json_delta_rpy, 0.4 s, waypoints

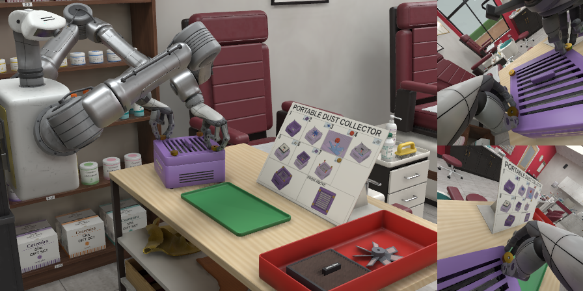R 616 -28 134, 0 0 -100, 48 -88 0, 24, tips 15 31 134, 26 71 135, 7 71 135, -11 43 71. L 528 183 134, -1 1 -100, -100 -9 1, 18, tips 16 -33 134, 25 -67 135, 7 -66 134, -11 -47 60. Base. Camera -277 -1427 669, 52 80 -31, 84 -55 -1

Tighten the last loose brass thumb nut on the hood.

{"right": {"position": {"x": -0.4, "y": -1.3, "z": 0.2}, "rotation": {"roll": 0.1, "pitch": -0.2, "yaw": 21.3}, "grip": 0.18, "thumb": {"thumb_x": 0.1, "thumb_y": 3.0, "thumb_z": -0.7}, "index": {"index_x": 0.0, "index_y": -1.2, "index_z": 0.0}, "middle": {"middle_x": -0.3, "middle_y": -1.9, "middle_z": -0.8}, "ring": {"ring_x": 0.0, "ring_y": -0.1, "ring_z": 0.0}}, "left": {"position": {"x": 0.1, "y": 0.0, "z": 1.1}, "rotation": {"roll": -0.2, "pitch": -0.6, "yaw": -21.4}, "grip": 0.04, "thumb": {"thumb_x": 0.1, "thumb_y": 0.5, "thumb_z": 0.0}, "index": {"index_x": 0.1, "index_y": 0.6, "index_z": 0.1}, "middle": {"middle_x": 0.0, "middle_y": 0.5, "middle_z": 0.2}, "ring": {"ring_x": 0.0, "ring_y": -0.1, "ring_z": 0.0}}}
